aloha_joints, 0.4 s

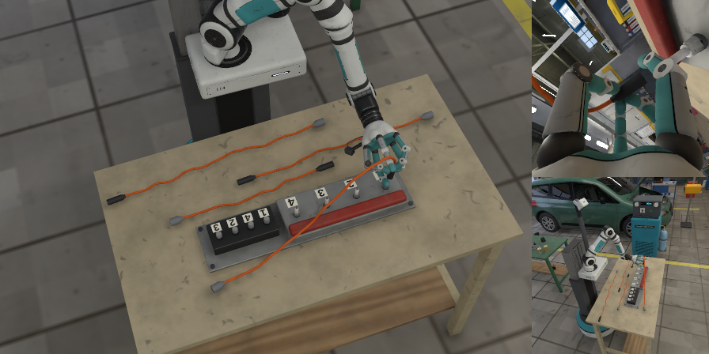R joints -51 40 122 -127 68 76, 572 334 943, 98 4 -19, -3 100 1, 13, tips 0 -16 133, 51 -17 152, 8 12 133, -8 11 131, -60 -20 155. Torso joints 654. Base. Camera 1540 -232 2618, -53 11 -84, 28 96 -4
[-0.885, 0.702, 2.131, -2.222, 1.185, 1.331, 0.08, 0.000, -0.016, 0.133, 0.051, -0.017, 0.152, 0.008, 0.012, 0.133, -0.008, 0.011, 0.131, -0.060, -0.020, 0.155, 0.654, 0.000, 0.000, 0.000]

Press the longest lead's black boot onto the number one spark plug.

[-0.889, 0.717, 2.135, -2.222, 1.201, 1.380, 0.00, 0.000, -0.007, 0.125, 0.051, -0.017, 0.152, 0.006, 0.005, 0.129, -0.005, 0.004, 0.127, -0.061, -0.020, 0.155, 0.654, 0.000, 0.000, 0.000]
